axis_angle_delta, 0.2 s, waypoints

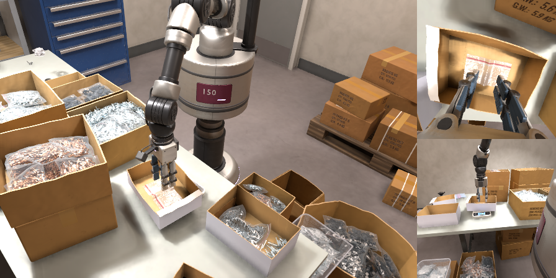R 590 -162 854, 1 0 -100, -81 -59 0, 43. Camera 1356 -57 1623, -79 3 -62, 0 100 5

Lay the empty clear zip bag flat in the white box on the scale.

position: 0.0 0.0 5.2; rotation: 0.25 0.97 -0.01 0.2
